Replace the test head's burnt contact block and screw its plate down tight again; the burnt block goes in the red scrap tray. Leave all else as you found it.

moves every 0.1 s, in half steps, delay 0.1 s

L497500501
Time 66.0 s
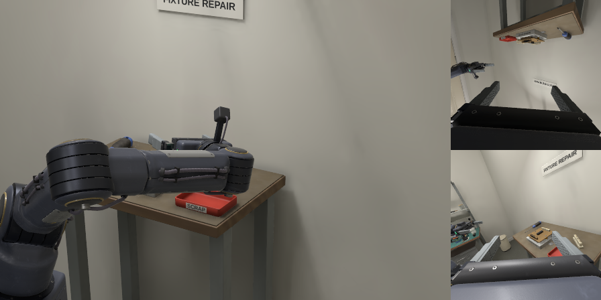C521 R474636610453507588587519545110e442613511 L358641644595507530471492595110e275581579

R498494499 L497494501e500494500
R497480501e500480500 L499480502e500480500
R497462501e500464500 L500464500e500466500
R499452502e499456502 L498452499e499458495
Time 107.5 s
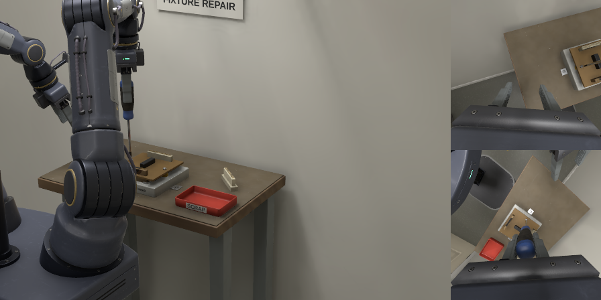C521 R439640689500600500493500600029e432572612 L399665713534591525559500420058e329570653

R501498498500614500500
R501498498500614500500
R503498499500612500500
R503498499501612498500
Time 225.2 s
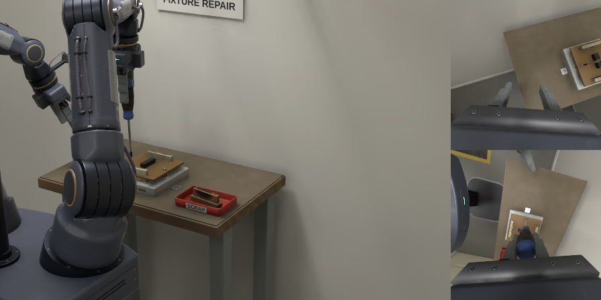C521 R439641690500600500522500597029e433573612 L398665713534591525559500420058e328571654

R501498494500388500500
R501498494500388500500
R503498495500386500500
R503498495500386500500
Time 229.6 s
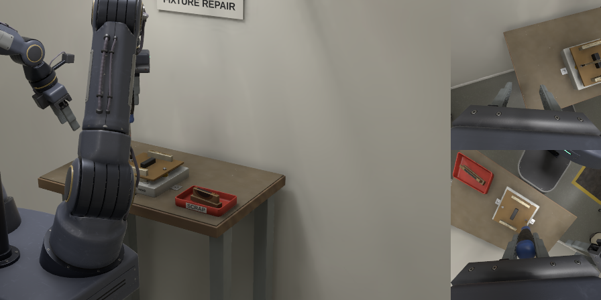C521 R440643689500600500400500504029e446572611 L398665713534591525559500420058e328571654

R498508499500614500500
R498508499500614500500
R498508499500614500500
R498508499500614500500e460502504
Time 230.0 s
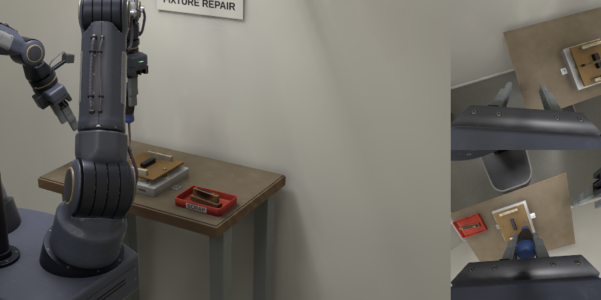C521 R439643689499600500436499577029e440572612 L398665713534591525559500420058e328571654

R498508499500614500500
R500508500498614499500
R500508500498614499500
R501508498500614500500
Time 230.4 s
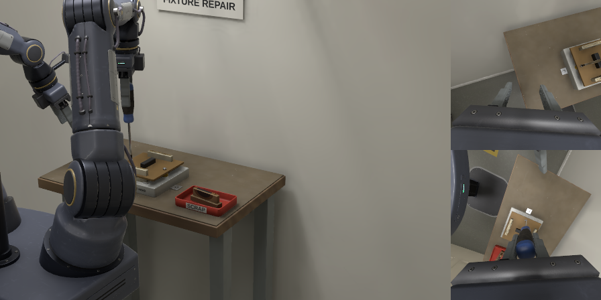C521 R439643690499600500504500600029e433572612 L398665713534591525560500420058e328571654

R501508498500616500500
R501508498500612500500
R501508498498614499500
R501508498498614499500
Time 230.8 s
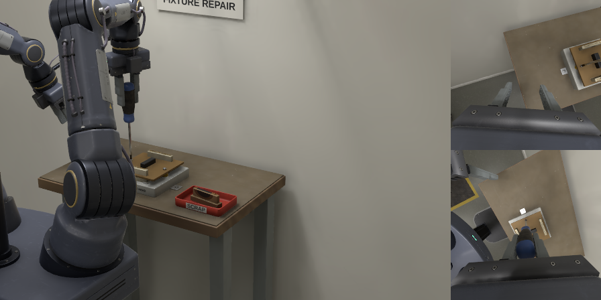C521 R439643690499600501583500556029e426574613 L398665713534591525559500420058e328571654

R501508498500608500500
R501508498500570500500
hold
hold
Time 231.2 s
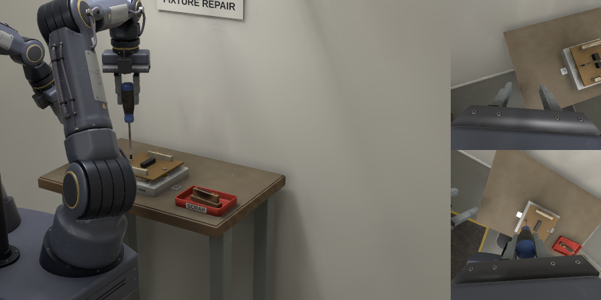C521 R440643690500600500600500498029e421576614 L398665713534591525559500420058e328571654

hold
R500498496
R500488496500494500500
R499486497500454500500e508496498
R498490496500412500500e518492497
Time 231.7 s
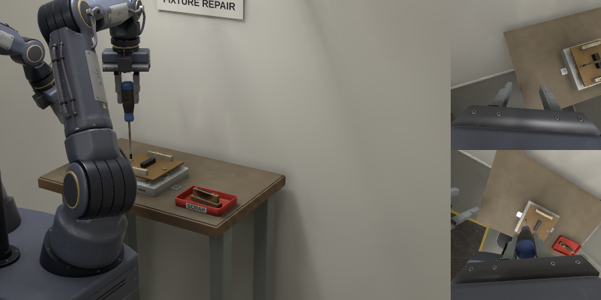C521 R440642690500600500600500503029e421576614 L398665713534591525559500420058e328571654

R498496496500392500500e528490496
R500498496502390501500
R500498496502386501500
R499498495500386500500
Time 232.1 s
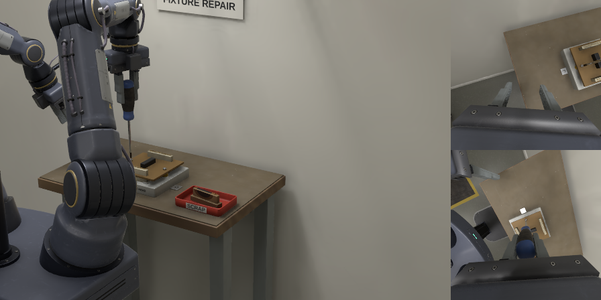C521 R439641690499600500568500573029e426574613 L398665713534591525559500420058e328571654

R499498495500388500500
R500498496500386500500
R501498494500388500500
R501498494500386500500
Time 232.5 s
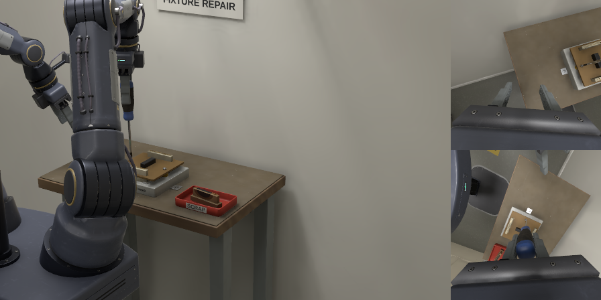C521 R439641690500600500502500600029e433572612 L398665713534591525559500420058e328571654

R501498494502386501500
R502498497502386501500
R502498497500390500500e522502502
R502498497500388500500
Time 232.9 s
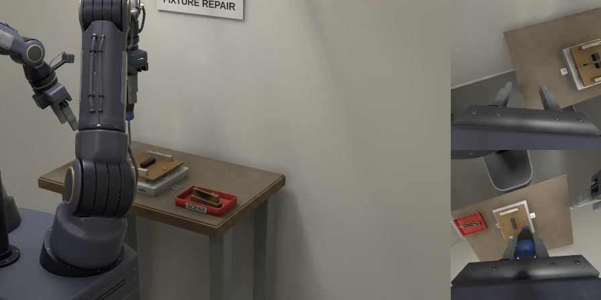C521 R439641689499600500420499560029e441571611 L398665713534591525559500420058e328571654

R502498497500386500500
R505498496501386498500
R504498498501386498500
R504498498500386500500
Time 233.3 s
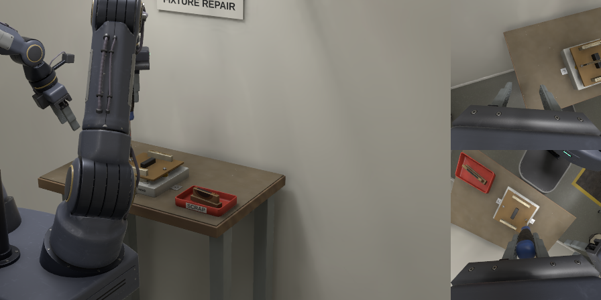C521 R440641689500600500402500480029e446572611 L398665713534591525559500420058e328571654

R503500499500388500500
R501500498502390501500
R501498498500390500500
R503498499500386500500
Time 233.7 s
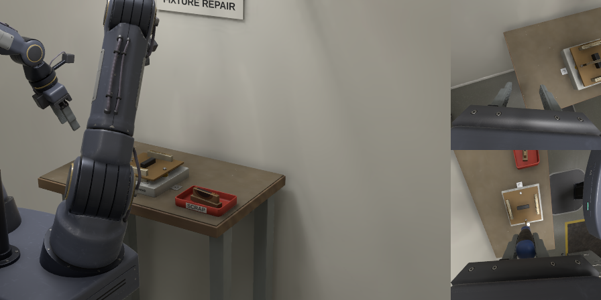C521 R440641689500600500448500414029e452573612 L398665713534591525559500420058e328571654

R500500500500388500500
R500498500502386501500
R500498500502386501500e516508505
R500498500501386498500
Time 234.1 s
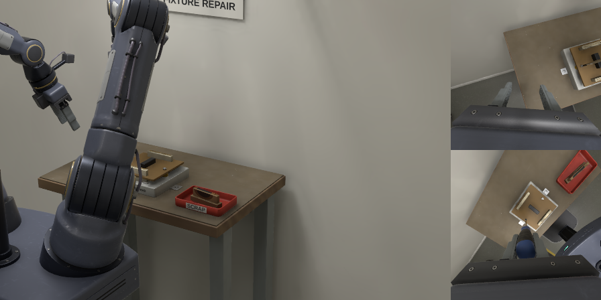C521 R440641690499600500529500404029e457575613 L398665713534591525559500420058e328571654

R498498499501388498500
R498498499500388500500
R499498497500388500500
R498498496502394501500
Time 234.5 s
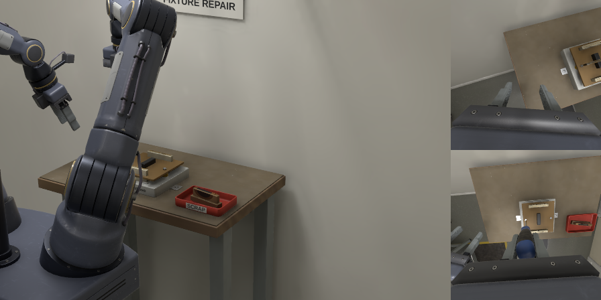C521 R440641690500600500586500449029e461577615 L398665713534591525559500420058e328571654

R498498496502434501500
R499498497500476500500
hold
hold
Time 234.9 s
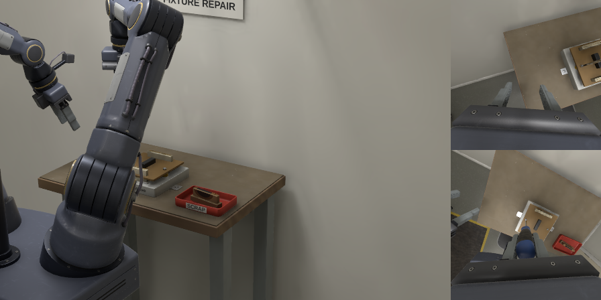C521 R440641690500600500600500497029e464579615 L398665713534591525559500420058e328571654

R501510498
R501520498500508500500
R503514499500546500500
R502508497500588500500
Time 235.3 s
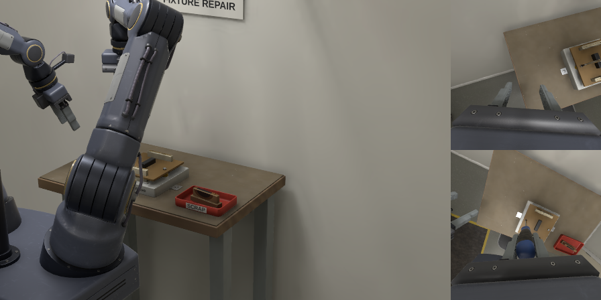C521 R440643690500600500600500491029e464579616 L398665713534591525559500420058e328571654

R502508497500610500500
R502508497500616500500
R502508497500614500500
R502508497500614500500
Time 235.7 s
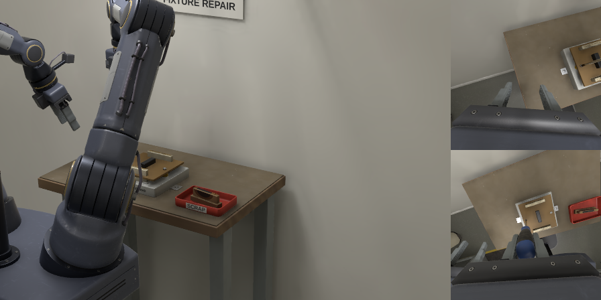C521 R440643690500600500564500423029e460577615 L398665713534591525559500420058e328571654

R500508496500614500500
R500508496500614500500
R500508496500616500500
R500508496500614500500
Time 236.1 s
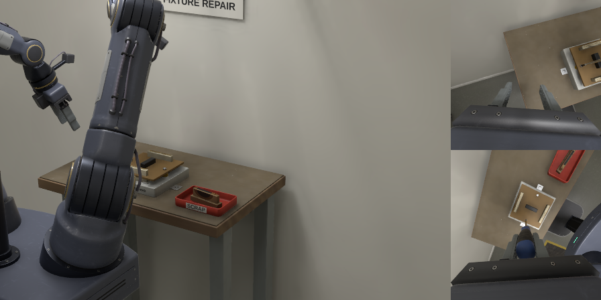C521 R440643690500600500485500401029e456575614 L398665713534591525559500420058e328571654

R499508495500612500500
R499508495500614500500e468490495
R498508496500616500500
R498508496500614500500
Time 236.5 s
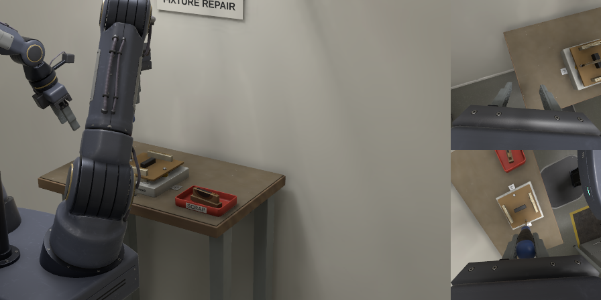C521 R440643689500600500423500437029e450573612 L398665713534591525560500420058e328571654

R498508496500614500500
R499508497500614500500
R498508499500616500500
R498508499500614500500
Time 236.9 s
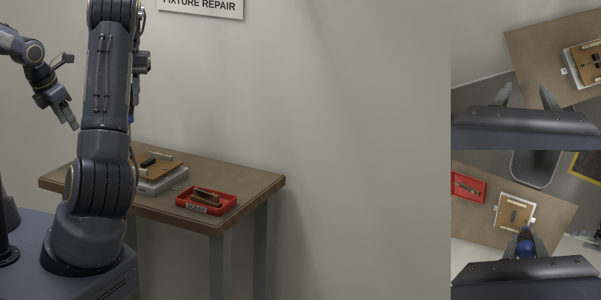C521 R440643689500600500401500514029e444572612 L398665713534591525559500420058e328571654

R498508499501616498500
R498508499501616498500
R500508500500618500500
R500508500500614500500e461506502
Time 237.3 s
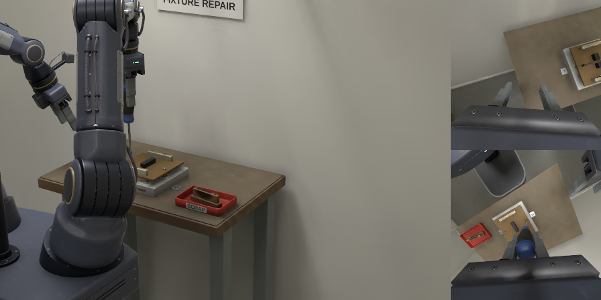C521 R439643690500600500453500588029e438572612 L398665713534591525559500420058e328571654

R500508500500616500500
R500508500501614498500
R501508498501614498500
R503508499500614500500
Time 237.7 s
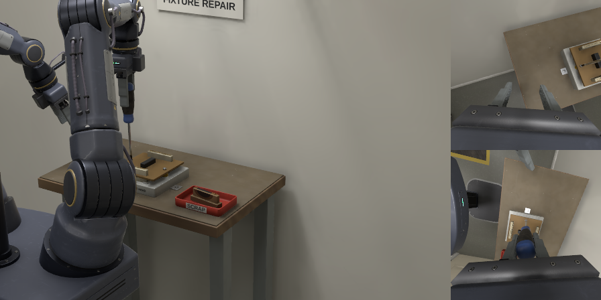C521 R439643690500600500535500594029e430573613 L398665713534591525559500420058e328571654

R503510499500614500500
R503510499500616500500
R502510497501614498500
R502510497500610500500
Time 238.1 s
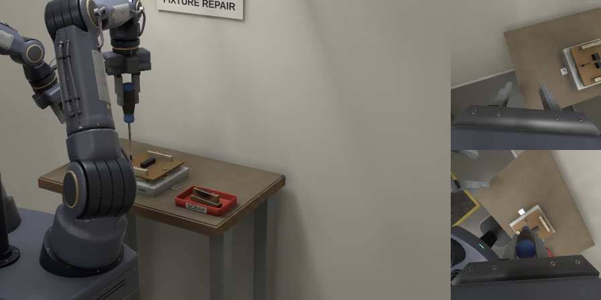C521 R439643690499600500593501538029e424575614 L398665713534591525560500420058e328571654

R501508498500570500500
hold
hold
hold
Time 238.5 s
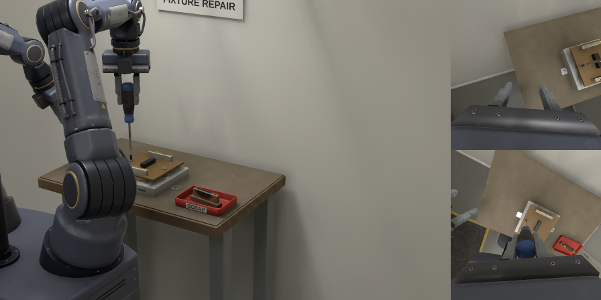C521 R440643691500600500600500498029e420577615 L398665713534591525559500420058e328571654

R500498496
R500488496500494500500
R499486497500456500500e507496497
R498490496502412501500
R498496496502390501500
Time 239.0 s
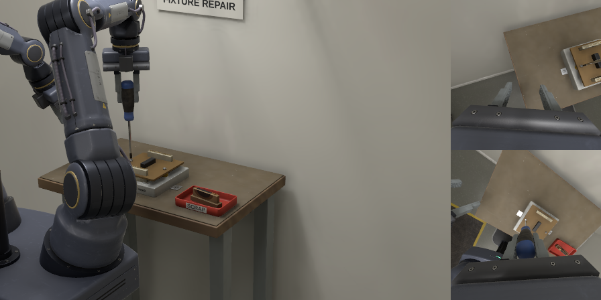C521 R439642690500600500599500510029e421576615 L398665713534591525559500420058e328571654

R500498496500388500500
R500498496501388498500
R500498496500390500500
R499498495500388500500
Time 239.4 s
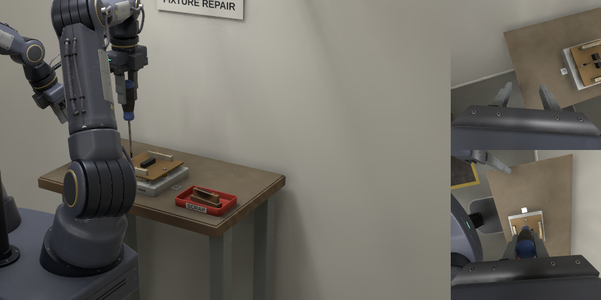C521 R439642690500600500551500586029e427574613 L398665713534591525559500420058e328571654

R500498496500386500500
R500498496502388501500
R501498494500388500500
R501498494500388500500
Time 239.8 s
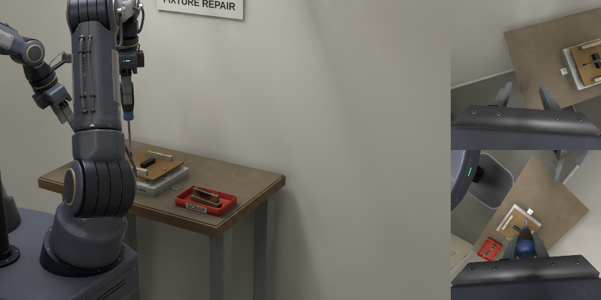C521 R439642690500600500470500595029e435572612 L398665713534591525559500420058e328571654

R503500495500388500500e523500500
R503498495500388500500
R502498497500390500500
R502498497500388500500
